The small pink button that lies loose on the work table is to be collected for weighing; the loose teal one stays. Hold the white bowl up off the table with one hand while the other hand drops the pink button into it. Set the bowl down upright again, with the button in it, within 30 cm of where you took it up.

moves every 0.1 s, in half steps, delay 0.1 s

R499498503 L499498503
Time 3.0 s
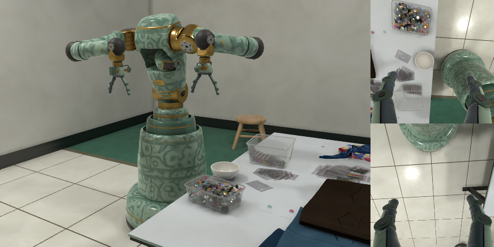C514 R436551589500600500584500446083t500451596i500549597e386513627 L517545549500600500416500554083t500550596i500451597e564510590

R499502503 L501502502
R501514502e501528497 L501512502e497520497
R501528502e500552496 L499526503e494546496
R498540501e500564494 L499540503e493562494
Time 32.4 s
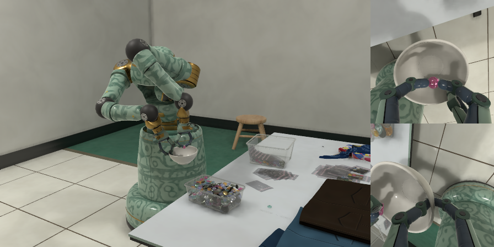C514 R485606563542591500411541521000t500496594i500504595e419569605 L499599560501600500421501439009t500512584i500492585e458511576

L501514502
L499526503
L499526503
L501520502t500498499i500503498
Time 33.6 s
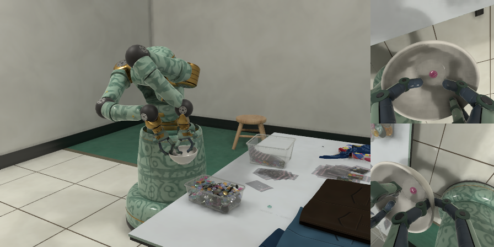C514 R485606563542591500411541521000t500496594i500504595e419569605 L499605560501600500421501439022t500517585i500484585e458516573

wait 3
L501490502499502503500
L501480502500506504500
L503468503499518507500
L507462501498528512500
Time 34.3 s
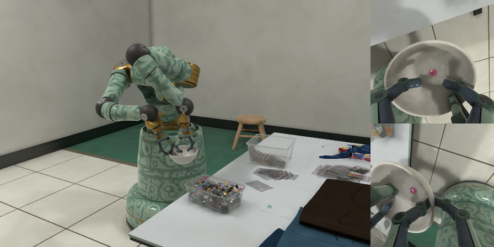C514 R485606563542591500411541521000t500496594i500504595e419569605 L499602560498600500419499442022t500517585i500484585e459513573

L514458498500534515500
L521458498500534515500
Rt500529466i500465465 L530462499500534515500
L536470498500534515500e555476476
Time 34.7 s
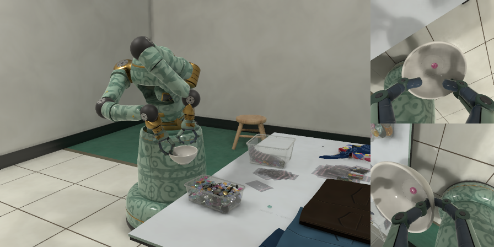C514 R485606563542591500411541521000t500496594i500504595e419569605 L502595560489599501409490460022t500517585i500484585e463508572

L539482495500534515500e557486470
L539490495500534515500
L533496497500534515500
L527498498500534515500
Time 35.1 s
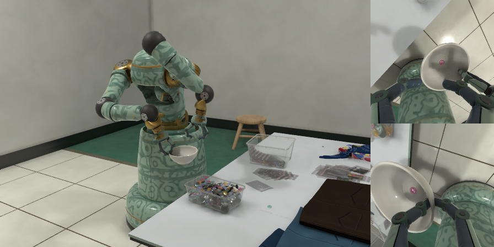C514 R485606563542591500411541521000t500496594i500504595e419569604 L511591559477597505403478487022t500517585i500484585e478505565

L519500499498534516500
L515500500497532514500
L509500501499520509500
hold
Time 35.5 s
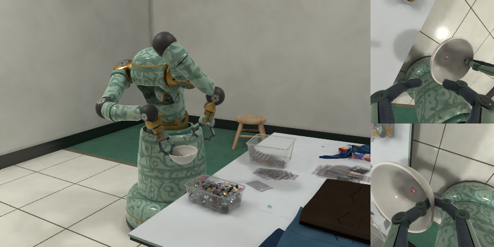C514 R485606563542591500411541521000t500496594i500504595e419569604 L514591559469594511406468510022t500517585i500484585e485505562

hold
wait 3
Lt500503504i500496504
Lt500513510i500486510
Lt500524512i500475512
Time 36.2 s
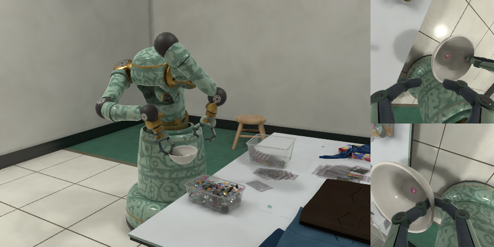C514 R485606563542591500411541521000t500496594i500504595e419569604 L515591558469594512406467511026t500519587i500482588e485506562

Lt500525508i500473507
Lt500520502i500480502
hold
Li500497499
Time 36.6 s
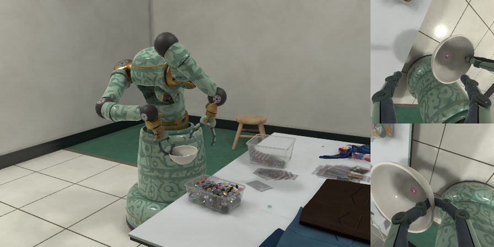C514 R485606563542591500411541521000t500496594i500504595e419569604 L515591558469594512406467511083t500547597i500452597e485506562

hold
Lt500497500i500503500
L497506503t500492502i500512503
L495516504t500498500i500504500
L493520505t500495501i500508502
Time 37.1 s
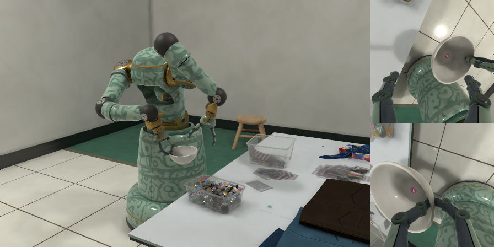C514 R485606563542591500411541521000t500496594i500504595e419569604 L514592559468594512406467511081t500546597i500455598e485506562

L493518503t500482502i500527500
L493518505t500498499i500501499
L493518505t500502498i500496497
L493518505t500505497i500490497
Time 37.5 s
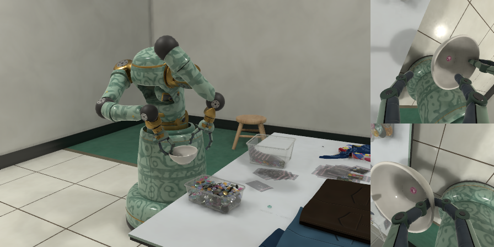C514 R485606563542591500411541521000t500496594i500504595e419569604 L513597559468594512406467511056t500536598i500469599e485509560

L493518505t500499499i500499498e506510493
L493518505t500495499
L493518503t500489500i500513500
L493518503t500495500i500504500
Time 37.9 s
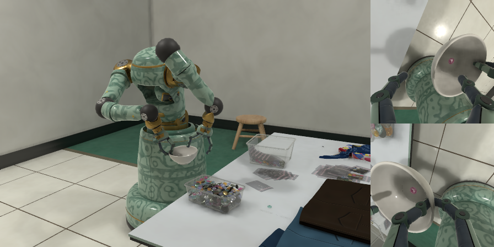C514 R485606563542591500411541521000t500496594i500504595e419569604 L511601560469594512406467511060t500536596i500465597e486511558

L493516505i500505500
L495512504t500501500
L497510503t500499500
Lt500497500
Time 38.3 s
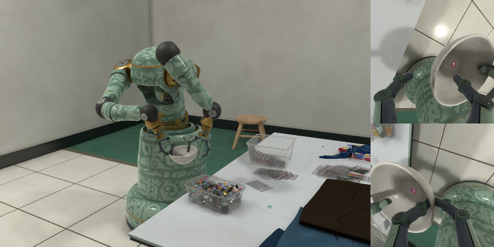C514 R485606563542591500411541521000t500496594i500504595e419569604 L510604560469594512406467511050t500532597i500471597e486513558

L499500503t500495500i500509499
Lt500488499i500519497
Lt500497500i500505500
Lt500495500i500504501
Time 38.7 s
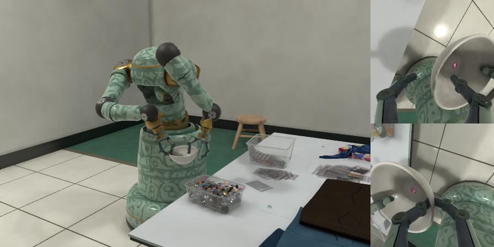C514 R485606563542591500411541521000t500496594i500504595e419569604 L510605560469594512406467511036t500526596i500479596e486514557

Lt500495500i500503501
Lt500495500i500504500
Lt500495500i500505500
Lt500495500i500505500
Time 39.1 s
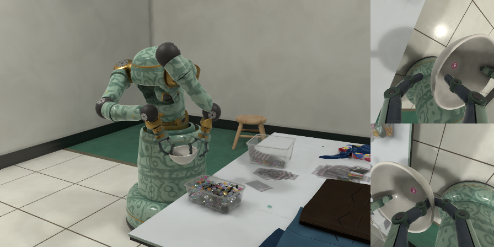C514 R485606563542591500411541521000t500496594i500504595e419569604 L510605560469594512406467511023t500519596i500485597e486514557

Lt500495500i500505500
Lt500495500i500505500
Lt500495500i500505500
Lt500495500i500500499
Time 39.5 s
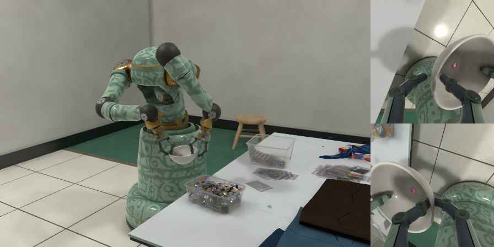C514 R485606563542591500411541521000t500496594i500504595e419569605 L510605560469594512406467511013t500513596i500489597e486514557

Lt500495500i500500499
Lt500495500i500499500
Lt500495500
Li500501500
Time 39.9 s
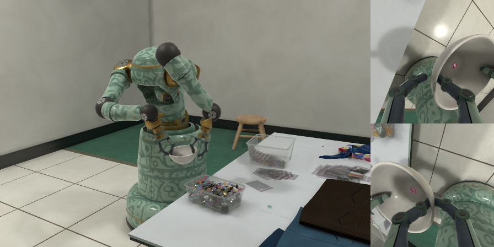C514 R485606563542591500412541521000t500496594i500504595e419569605 L510605560469594512406467511009t500508597i500489597e486514557

Lt500485491i500523487
Lt500474478i500536468
Lt500470468i500538454
Li500537458
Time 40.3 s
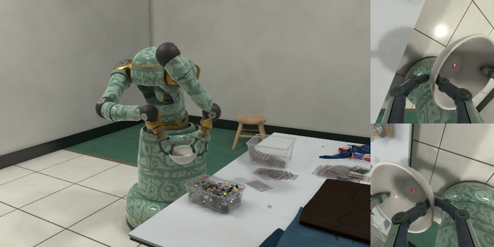C514 R485606563542591500411541521000t500496594i500504595e419569604 L510605560469594512406467511002t500505596i500492595e486514557

Lt500470469i500536461
Lt500472472i500532466
Lt500471471
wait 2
Rt500519486i500478486
Rt500501500i500499500
Rt500498500i500502500
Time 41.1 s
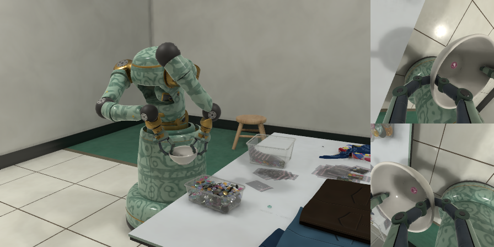C514 R485606563542591500412541521000t500495595i500504595e419569604 L510605560469594512406467511000t500504595i500497592e486514557

Rt500496500i500504500
Rt500492500i500508500
Rt500491501i500509501
Rt500494501
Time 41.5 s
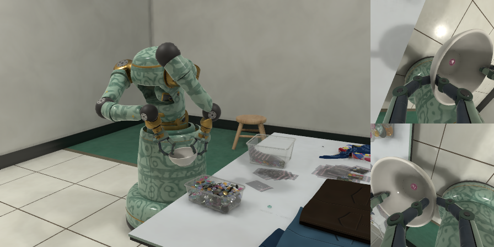C514 R485606563543591500412542521013t500488595i500511596e419569605 L510605560469594512406468511000t500504595i500497592e486514557

Ri500504501
R494490502t500496500i500504500
R488476503 L499496503500500500500
R475462508t500494500i500506500 Lt500471471i500532464
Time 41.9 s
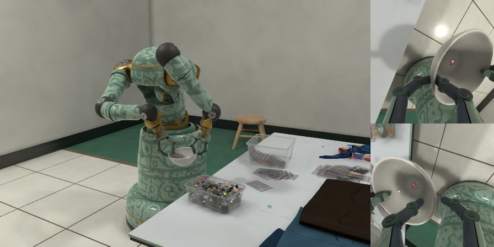C514 R485605564543591500412542521022t500484596i500516597e418569605 L510605560469594512406468511000t500504595i500497592e486514557

R460450512
R447448517t500494500i500506500e447478507 L501498502
R440454522e439480514
R441466526t500494500i500506500
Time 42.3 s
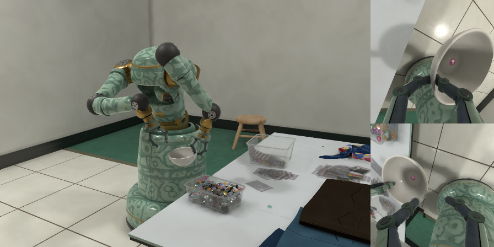C514 R475595566542591499412542521034t500477596i500522597e410566605 L510605560469594512406468511000t500505595i500497592e486514557

R450478525
R464486519
hold
hold
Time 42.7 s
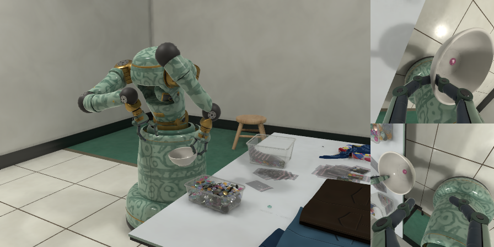C514 R466591570543591499412542521043t500473596i500527597e400564609 L510605560469594512406468511000t500505595i500497592e486514557

hold
hold
R499498503 L516496502499500503500
L533496502497500503500
L555494503498500505500
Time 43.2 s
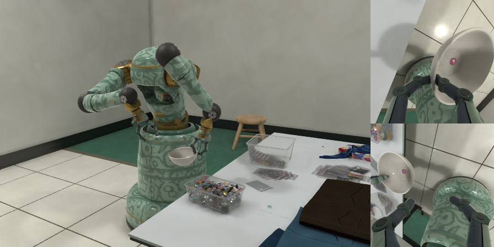C514 R466591570543591500412542521043t500473596i500527597e400564609 L511605560469594511406467511000t500505595i500497592e487514557

L572494503498500505500
L586494504496500506500
L592496504495500504500
L594498503495500504500e578522494
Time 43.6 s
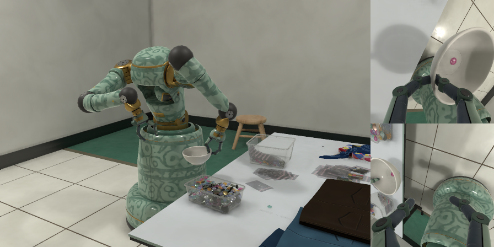C514 R466591570542591500412542521043t500473596i500527597e400564609 L528605561465593509408464512000t500505595i500497592e503518554

L594502503498500505500e582526499
L584520505498500505500
L566538503496500506500
L542546502495500504500
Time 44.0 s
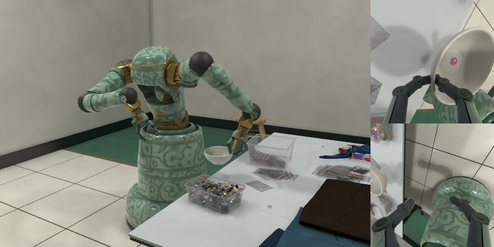C514 R466591570542591500412542521043t500473596i500527597e400564610 L547608561462592507409461513000t500505595i500497592e520526554

L520546501495500504500
L504540500497500503500
L501530502499500503500
L499522503
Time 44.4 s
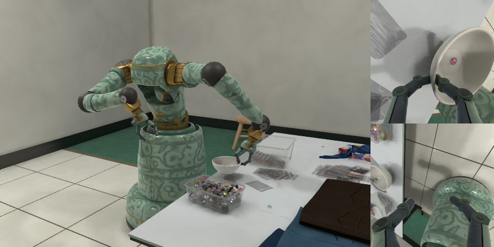C514 R466591570542591500412542521043t500473596i500527597e400564610 L551617561459591505410459514000t500505595i500497592e526531555

L499516503
L498512501
L501508502
hold
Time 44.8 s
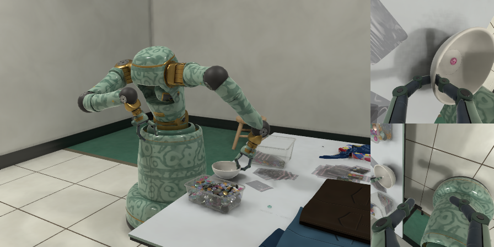C514 R466591570542591500412542521043t500473596i500527597e400564610 L551621561459591505410459514000t500505595i500497592e527534555

hold
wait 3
L498496501
hold
hold
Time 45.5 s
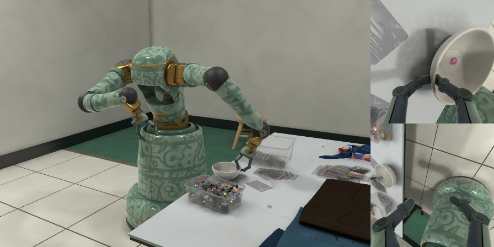C514 R466591570542591500412542521043t500473596i500527597e400564610 L551622561459591505410459514000t500505595i500497592e527535555

hold
L499498503t500482488i500521485
Lt500501500i500501500
Lt500502500i500498500
Lt500504500i500496501
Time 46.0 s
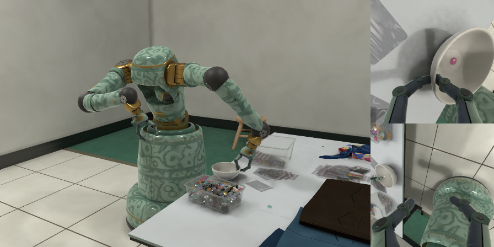C514 R466591570542591500412542521043t500473596i500527597e400564610 L550622561459591505410458514000t500507596i500496593e527535555

Lt500507500i500492502
Lt500508500i500488503
Li500485504
Li500485504
